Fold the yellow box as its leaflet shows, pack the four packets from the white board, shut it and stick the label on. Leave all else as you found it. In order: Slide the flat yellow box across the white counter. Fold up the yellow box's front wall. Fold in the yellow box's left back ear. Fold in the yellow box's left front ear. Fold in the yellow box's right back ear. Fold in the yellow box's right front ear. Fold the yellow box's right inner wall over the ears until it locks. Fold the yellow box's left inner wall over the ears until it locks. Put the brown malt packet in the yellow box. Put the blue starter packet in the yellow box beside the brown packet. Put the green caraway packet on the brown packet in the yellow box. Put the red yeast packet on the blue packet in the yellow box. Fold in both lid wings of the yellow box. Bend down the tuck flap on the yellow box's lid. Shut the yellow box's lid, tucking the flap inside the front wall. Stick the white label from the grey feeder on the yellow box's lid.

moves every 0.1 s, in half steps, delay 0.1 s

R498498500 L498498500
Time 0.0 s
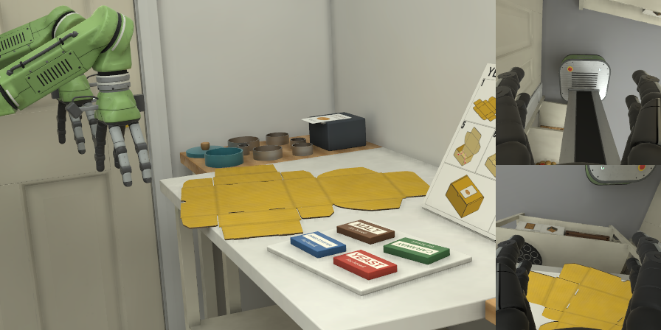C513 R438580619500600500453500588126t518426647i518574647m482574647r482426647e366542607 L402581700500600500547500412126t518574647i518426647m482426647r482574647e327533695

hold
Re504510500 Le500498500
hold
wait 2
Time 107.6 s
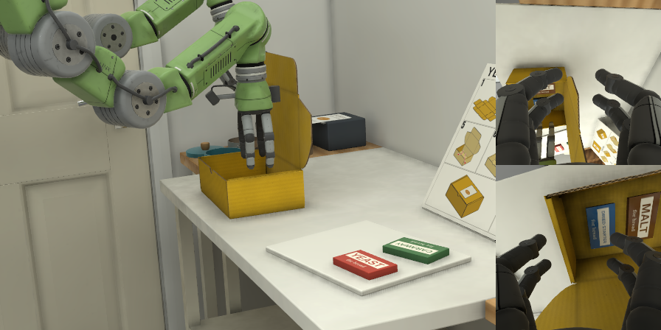C513 R502583637500600501499499600077t519454647i518547647m482547647r482454647e446545588 L497556722526596490592478532039t519528646i518473646m482473646r482528646e423523684

R564498333500558500500
R584502344498552502500
R605506350496550502500
R623510351496550500500
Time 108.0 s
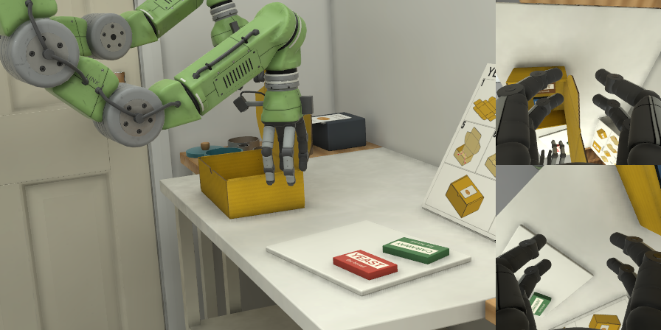C513 R519584604500600501537499593077t519454647i518547647m482547647r482454647e452547575 L497556722526596491592478532039t519528646i518473646m482473646r482528646e423523684

R633512351498550498500
R633514357498548498500
R627516367500544498500
R609518385500538498500
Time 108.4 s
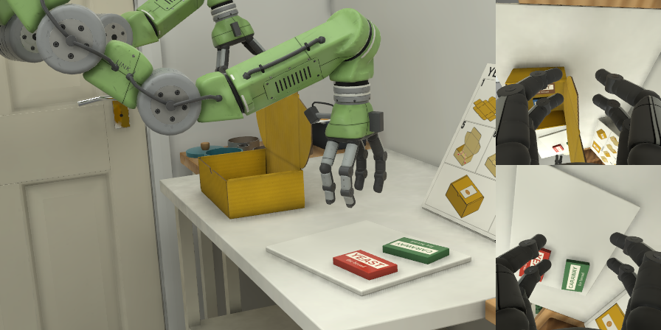C513 R546587575499600501566500575077t519454647i518547647m482547647r482454647e471538565 L498556722526596491592478532039t519528646i518473646m482473646r482528646e423523684

R590522410500530496500
R561528441498520496500
R531540469498512496500
R510536488
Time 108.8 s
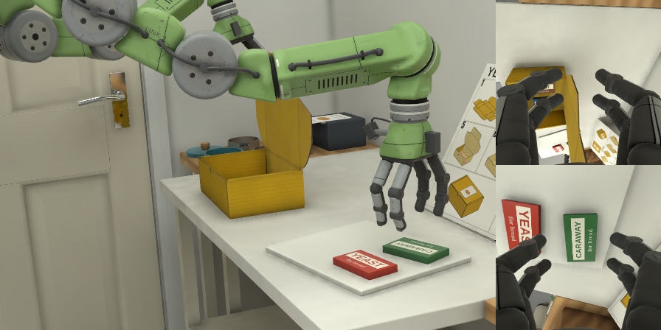C513 R560594562499600500577501564077t519454647i518547647m482547647r482454647e483525560 L498556722526596491592478532039t519528646i518473646m482473646r482528646e423523684

R500520496
hold
hold
hold
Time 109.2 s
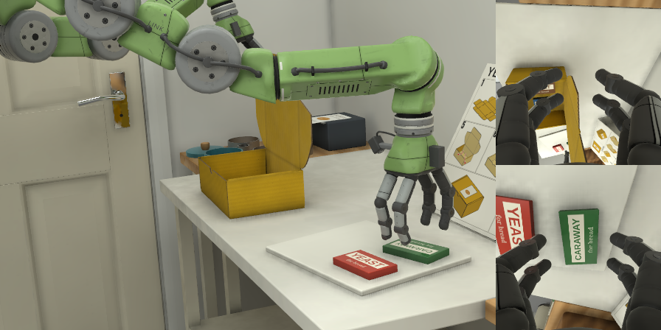C513 R560597561500600500577500563077t519454647i518547647m482547647r482454647e483525559 L497556722526596491592478532039t519528646i518473646m482473646r482528646e423523684

hold
hold
R496496502
R494496502
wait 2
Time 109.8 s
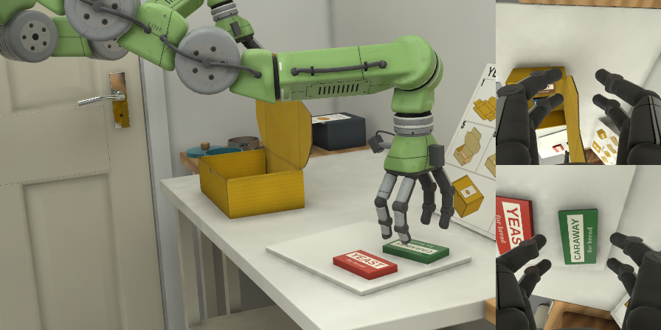C513 R560597562500600500577500564077t519454647i518547647m482547647r482454647e483526559 L498556722526596491592478532039t519528646i518473646m482473646r482528646e423523684

hold
R496520502500498500500t500501500
R496540504500496500500t500505500i500494500m500494500r500506500
R496542504t500502500i500499500m500499500r500501500
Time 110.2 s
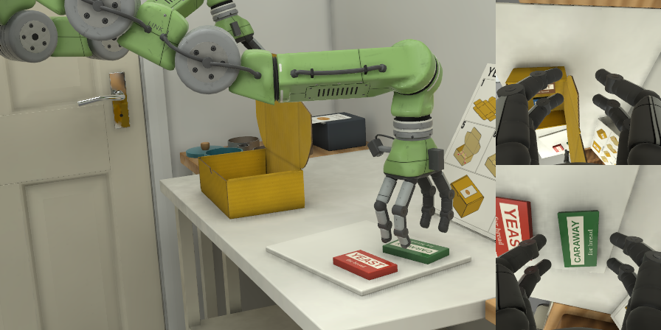C513 R560601562500600500576500565075t519455647i518546647m482546647r482455647e484525560 L497556722526596491592478532039t519528646i518473646m482473646r482528646e423523684

R496530500t500504500i500496500m500496500r500504500
R496514500i500497500m500497500r500503500
R496502500t500506500i500491499m500491499r500509499
Rt500510499i500485498m500485498r500515498
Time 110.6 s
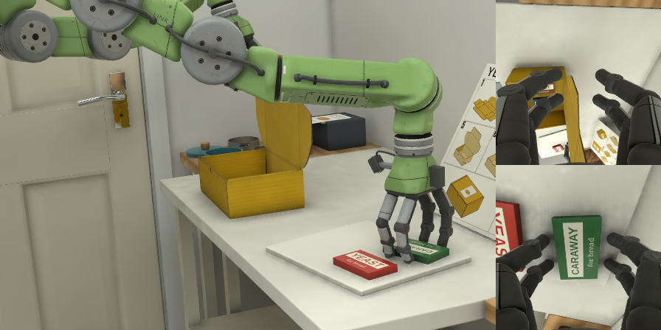C513 R560605562500600500576500565065t519460647i518541647m482541647r482460647e485522560 L497556722526596491592478532039t519528646i518473646m482473646r482528646e423523684

R494500498t500508499i500489499m500489499r500511499
Rt500510498i500487498m500487498r500513498
Rt500509499i500489498m500488498r500513498
hold
hold
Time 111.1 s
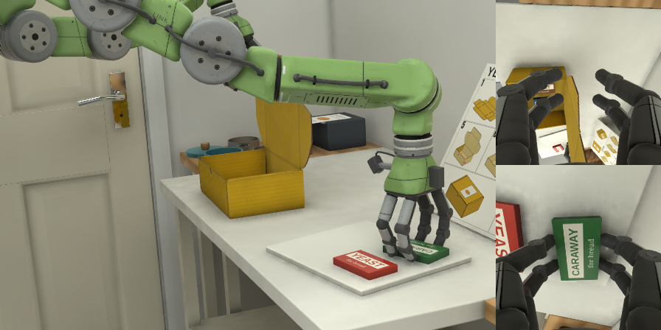C513 R560605562500600500576500565050t519467646i518533646m482533646r482467646e485522560 L497556722526596491592478532039t519528646i518473646m482473646r482528646e423523684

Ri500489498
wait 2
R496472498
R494446500502498500500
R486438508502496500500
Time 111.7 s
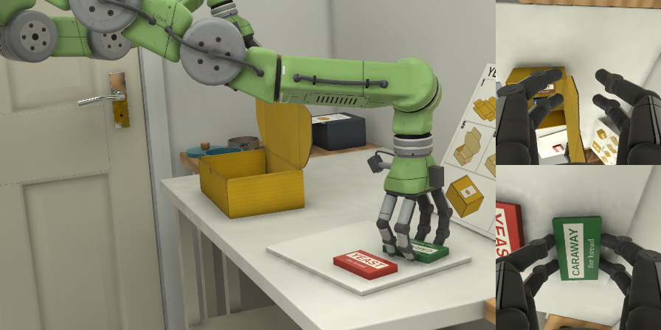C513 R560602562500600500576500565050t519467646i518533646m482533646r482467646e483525560 L498556722526596491592478532039t519528646i518473646m482473646r482528646e423523684

R468448521500492500500
R445456545500484500500
R420460572500474502500
R396462594500466502500
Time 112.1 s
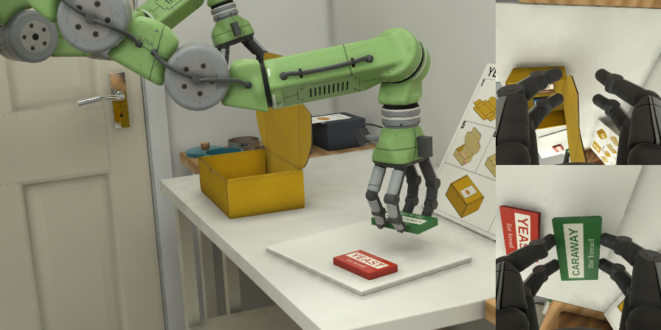C513 R553592569501600501570499571050t519467646i518533646m482533646r482467646e473537563 L498556722526596491592478532039t519528646i518473646m482473646r482528646e423523684

R383466613500460502500
R373470625500456502500
R369474635500454502500
R375480639500454502500
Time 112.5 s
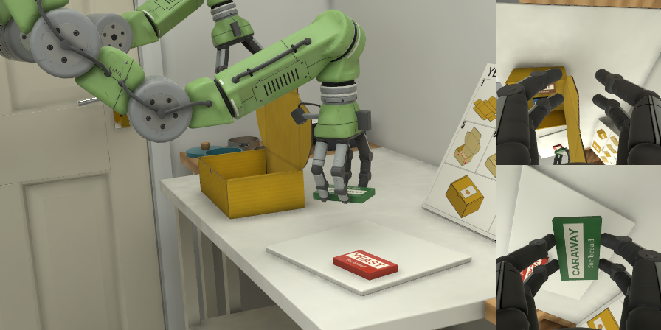C513 R528585593501600500547499588050t519467646i518533646m482533646r482467646e455547572 L497556722526596491592478532039t519528646i518473646m482473646r482528646e423523684

R385486639500456502500
R401490638500458502500
R417494640500460502500
R433498654500460504500
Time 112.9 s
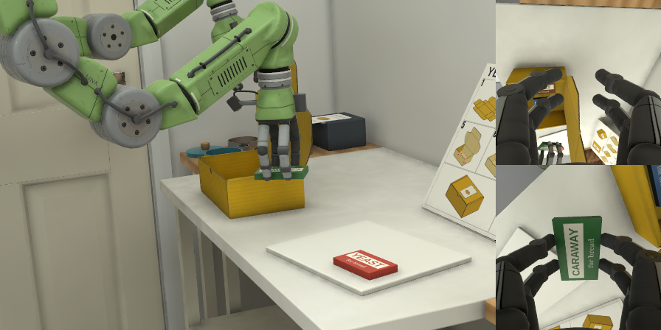C513 R506582622501600500518500598050t519467646i518533646m482533646r482467646e446547582 L497556722526596491592478532039t519528646i518473646m482473646r482528646e423523684

R444500667500458502500
R454500677502458502500
R460498673504460500500
R467498647504466500500
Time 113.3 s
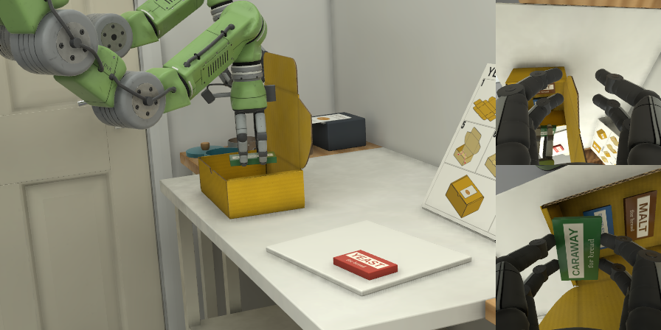C513 R496583656500600499489501599050t519467646i518533646m482533646r482467646e448539602 L498556722526596491592478532039t519528646i518473646m482473646r482528646e423523684

R475502615504472500500
R485520566504484500500
R495544526
R498574504502498500500
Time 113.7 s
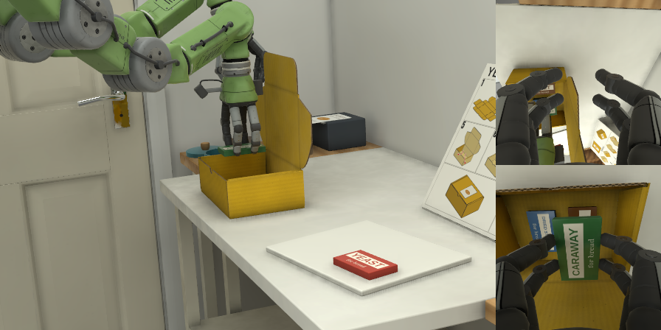C513 R492586677500600499473501596050t519467646i518533646m482533646r482467646e449531613 L497556723526596491592478532039t519528646i518473646m482473646r482528646e423523684

R498586498e502494502
R498572498e502494502
R498548500504500498500e502496502
R498522498
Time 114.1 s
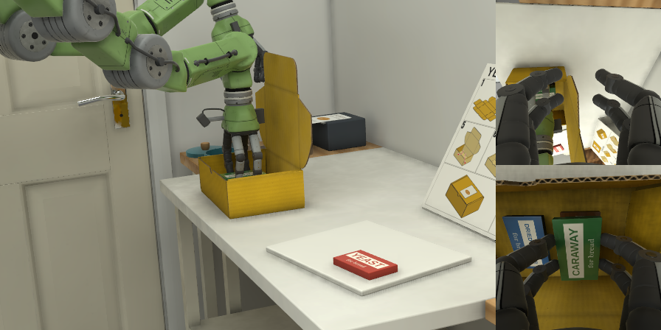C513 R492602677500600499472501596050t519467646i518533646m482533646r482467646e449530613 L498556722526596491592478532039t519528646i518473646m482473646r482528646e423523684

hold
R498498496
hold
Rt500505499i500492499m500491499r500509499
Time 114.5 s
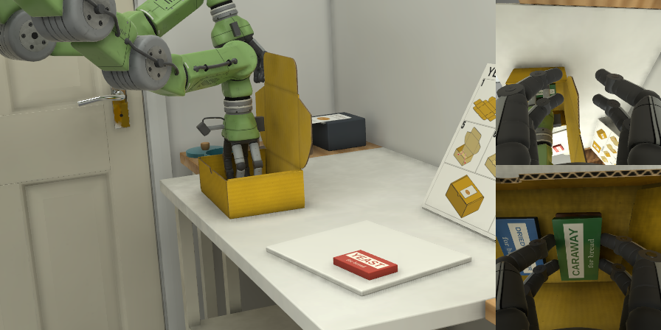C513 R492604677500600500472500596050t519467646i518533646m482533646r482467646e449531613 L497556722526596491592478532039t519528646i518473646m482473646r482528646e423523684

Rt500502500i500497500m500497500r500503500
Rt500499500i500501500m500501500r500499500
Rt500499500i500501500m500501500r500499500
Rt500498500i500502500m500502500r500498500
Rt500498500i500502500m500502500r500498500
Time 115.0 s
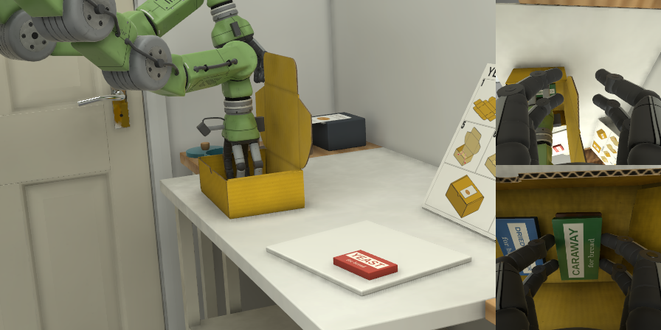C513 R492604677500600500472500596054t519465646i518535646m482535646r482465646e449531613 L497556722526596491592478532039t519528646i518473646m482473646r482528646e423523684

Rt500496500i500504500m500504500r500496500
Rr500496500
Ri500503500
Rt500499500r500498500
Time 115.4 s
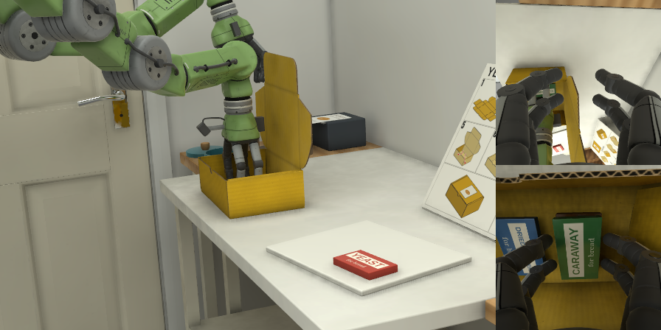C513 R492604677500600500472500596062t519461646i518539646m482539646r482461646e449531613 L497556722526596491592478532039t519528646i518473646m482473646r482528646e423523684

R498490498
R498452498
R500414496t500497500i500503500m500503500r500497500
R498400494t500493500i500507500m500507500r500493500
R500414486498502500500
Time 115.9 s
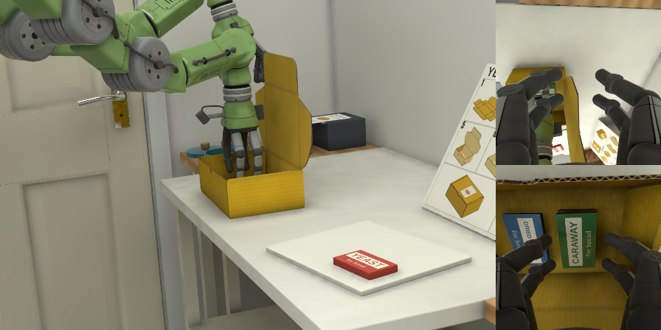C513 R492592677500600501472499596065t519459647i518540646m482540646r482459646e449531612 L497556722526596491592478532039t519528646i518473646m482473646r482528646e423523684

R507446454498512500500
R516476416498522502500
R525494367500536502500
R534496333500544502500
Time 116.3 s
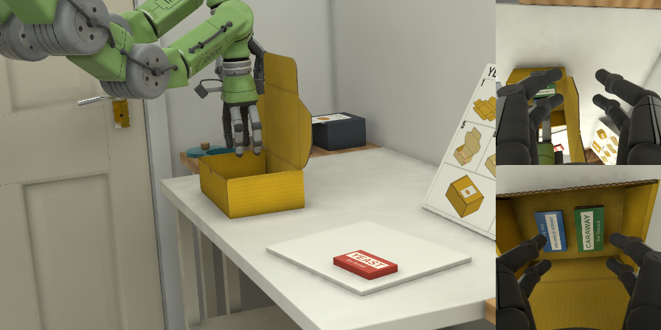C513 R493583669500600500480500598075t519454646i518545646m482545646r482454646e448535607 L497556723526596490592478532039t519528646i518473646m482473646r482528646e423523684

R542500313498550502500
R548500313498552500500
R552500325498552500500
R556502335496550502500
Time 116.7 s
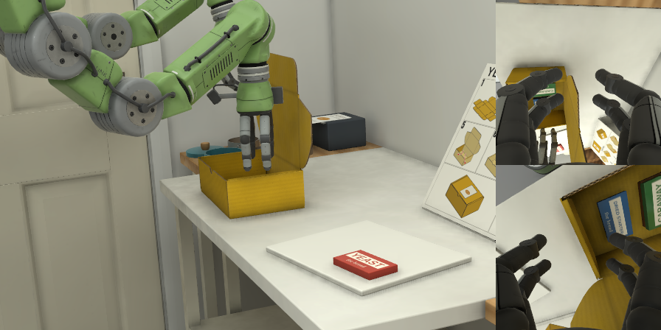C513 R502582633500600502514498599076t519454646i518546646m482546646r482454646e446546585 L497556722526596491592478532039t519528646i518473646m482473646r482528646e423523684

R566504334496550502500
R574508326498554500500
R578512320498558500500
R578516318498558500500
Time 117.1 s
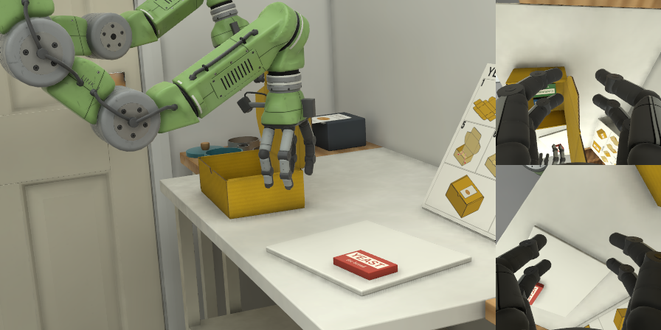C513 R517583594500600501553499585076t519454646i518546646m482546646r482454646e450549568 L497556722526596491592478533039t519528646i518473646m482473646r482528646e423523684

R574518328498556500500
R566520344498552500500
R555522373498542498500
R542526403498532498500
